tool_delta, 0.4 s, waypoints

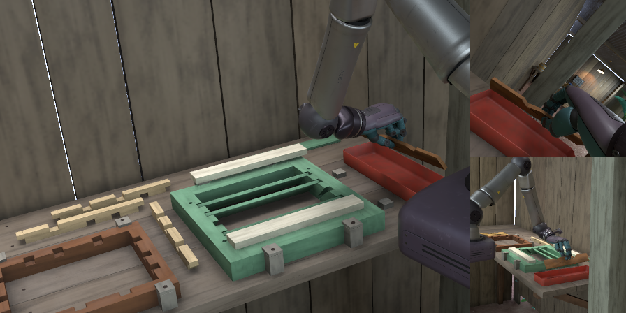R 287 577 1333, 47 84 28, 71 -55 44, 3, tips 14 39 123, 23 57 125, 5 57 125, -10 43 56, -22 42 51. Base. Camera 680, -4 40 92, 99 10 0

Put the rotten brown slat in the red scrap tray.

R500512533498492512497t501517493i498489496m500489494r500500500l501499500 B500500500
